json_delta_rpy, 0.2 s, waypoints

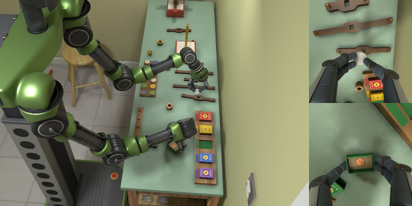R 512 59 781, 0 0 -100, 71 -70 0, 58, tips 0 -37 145, 12 38 147, -12 38 147. L 623 385 842, 0 0 -100, 97 -25 0, 15, tips 0 15 145, 12 -16 147, -12 -17 147. Base. Camera 485 -885 2259, -5 63 -77, 100 7 0

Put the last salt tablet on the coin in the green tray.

{"right": {"position": {"x": 0.1, "y": 0.0, "z": 0.0}, "rotation": {"roll": 0.0, "pitch": 0.0, "yaw": -0.5}, "grip": 0.35, "thumb": {"thumb_x": 0.0, "thumb_y": 7.0, "thumb_z": -1.0}, "index": {"index_x": 0.0, "index_y": -7.0, "index_z": -1.0}, "middle": {"middle_x": 0.0, "middle_y": -7.0, "middle_z": -1.0}}, "left": {"position": {"x": -4.1, "y": -11.5, "z": 3.8}, "rotation": {"roll": 0.0, "pitch": -0.1, "yaw": 0.4}, "grip": 0.00, "thumb": {"thumb_x": 0.0, "thumb_y": -8.8, "thumb_z": -3.5}, "index": {"index_x": 0.0, "index_y": 7.1, "index_z": -2.7}, "middle": {"middle_x": 0.0, "middle_y": 7.2, "middle_z": -2.7}}, "base": {"forward": 0.0, "left": 0.3, "turn_left": 0.0}}
